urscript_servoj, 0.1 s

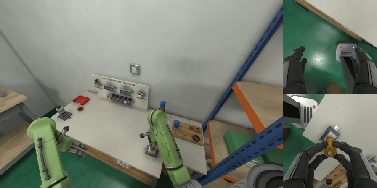R joints -12 -33 81 67 115 153 117, 422 -126 150, 0 -1 -100, 98 19 0, 10, tips 19 -12 146, 18 14 145, -18 12 146, -18 -11 146. L joints 27 -36 94 60 73 -163 137, 394 354 197, 0 0 -100, 0 -100 0, 126, tips 18 74 147, 18 -74 147, -18 -74 147, -18 74 147. Torso joints 769. Base. Camera 118 -10 807, 78 -9 -62, -12 -99 0
servoj([-0.2101, -0.5824, 1.4139, 1.1705, 2.0122, 2.6713, 2.0339]) # right
rq_move(234) # right
set_thumb([0.019, -0.012, 0.146]) # right
set_index([0.018, 0.014, 0.145]) # right
set_middle([-0.018, 0.012, 0.146]) # right
set_ring([-0.018, -0.011, 0.146]) # right
servoj([0.4642, -0.6273, 1.6339, 1.0493, 1.2774, -2.8417, 2.3838]) # left
rq_move(0) # left
set_thumb([0.018, 0.074, 0.147]) # left
set_index([0.018, -0.074, 0.147]) # left
set_middle([-0.018, -0.074, 0.147]) # left
set_ring([-0.018, 0.074, 0.147]) # left
set_torso([0.769])
set_base([0.000, 0.000, 0.0000])

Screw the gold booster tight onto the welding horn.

servoj([-0.2104, -0.5512, 1.3647, 1.2078, 1.9575, 2.7353, 2.4585]) # right
rq_move(255) # right
set_thumb([0.018, -0.006, 0.144]) # right
set_index([0.018, 0.006, 0.142]) # right
set_middle([-0.018, 0.003, 0.143]) # right
set_ring([-0.018, -0.002, 0.143]) # right
servoj([0.4643, -0.6280, 1.6378, 1.0463, 1.2788, -2.8433, 2.3852]) # left
set_base([0.000, 0.000, 0.0003])
